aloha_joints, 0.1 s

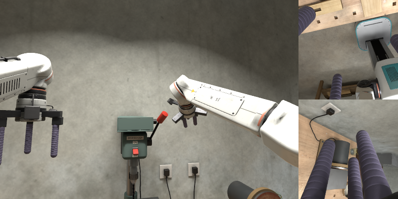R joints 149 18 46 50 73 87 96, 792 -339 1460, 73 -44 -52, 58 0 82, 37. L joints 151 5 16 35 57 -160 76, 615 241 1384, 0 0 -100, 0 -100 0, 116. Torso joints 658. Camera 141 -16 1498, 98 -19 10, -19 -98 0
[2.633, 0.089, 0.280, 0.608, 0.999, -2.799, 1.333, 1.00, 2.599, 0.322, 0.803, 0.879, 1.268, 1.518, 1.679, 0.32, 0.658]

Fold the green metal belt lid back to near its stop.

[2.634, 0.089, 0.280, 0.609, 1.000, -2.799, 1.333, 1.00, 2.575, 0.413, 0.870, 0.979, 1.215, 1.218, 1.608, 0.32, 0.658]
